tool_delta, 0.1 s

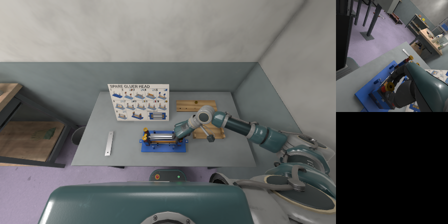R 73 633 197, 1 100 0, -95 1 -30, 16, tips 14 31 124, 23 63 125, 6 61 124, -10 40 61, -21 39 55. Base. Head 0 60. Camera 796, 0 86 50, 100 0 0

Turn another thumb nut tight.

R500501500499500553485t504519494i499491497m500494498r500500498l500500499 B500500500
